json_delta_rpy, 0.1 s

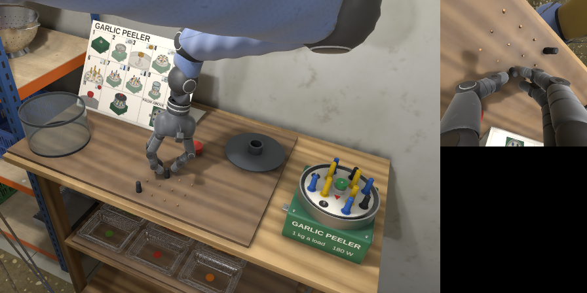R 580 -74 50, -19 2 -98, -81 57 17, 20, tips 0 -22 176, 15 21 178, -15 21 178. Camera 114 -702 752, 57 53 -63, 72 -69 7

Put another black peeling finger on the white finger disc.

{"arm": {"position": {"x": -0.3, "y": -0.3, "z": -1.5}, "grip": 0.08}}
